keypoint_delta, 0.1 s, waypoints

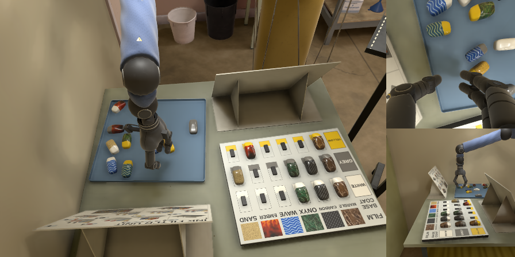R -161 806 516, 1 100 2, 27 -3 96, 40, tips 0 -32 177, 15 30 178, -15 30 178. Base. Camera 886, -5 79 61, 100 6 0

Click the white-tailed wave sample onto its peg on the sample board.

R446499504482500501512501498t500500500i500500500m500500500 B500500500
